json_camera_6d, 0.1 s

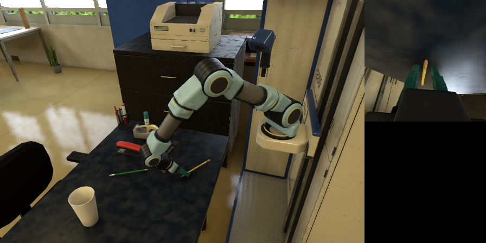R 12 224 1085, 53 42 74, -62 -40 67, 24. Camera 783, -4 -85 -53
{"arm": {"position": [0.012, 0.224, 1.085], "rotation": [-0.582, 0.812, -0.048, -0.619, -0.403, 0.674], "gripper": 0.024}}

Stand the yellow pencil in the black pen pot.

{"arm": {"position": [0.011, 0.227, 1.086], "rotation": [-0.584, 0.810, -0.051, -0.619, -0.404, 0.674], "gripper": 0.024}}
